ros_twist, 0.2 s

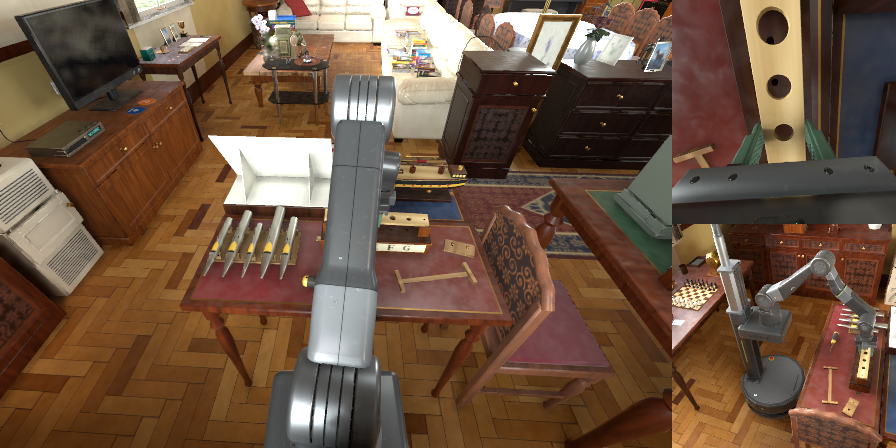R 676 -136 115, 14 2 -99, 99 -6 14, 49. Base. Head 0 43. Camera -84 0 796, 73 0 -68, 0 -100 0

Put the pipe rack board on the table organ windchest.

twist: {linear: {x: -0.001, y: -0.008, z: -0.015}, angular: {x: -0.05, y: -0.04, z: 0.01}}
gripper: {position: 0.040}
cmd_vel: {linear: {x: 0.000, y: 0.000}, angular: {z: 0.00}}
head: {pan: 0.00, tilt: 0.00}
